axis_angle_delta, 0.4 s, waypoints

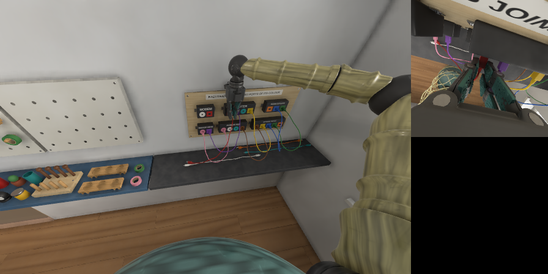R 745 -233 1052, 0 0 -100, 2 -100 0, 14. Base. Camera 133 -11 1432, 76 -10 -65, -13 -99 0

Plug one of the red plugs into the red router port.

position: 0.9 0.0 0.1; rotation: -0.08 -1.00 0.01 0.2; gripper: 0.0
base: 0.0 0.0 0.0
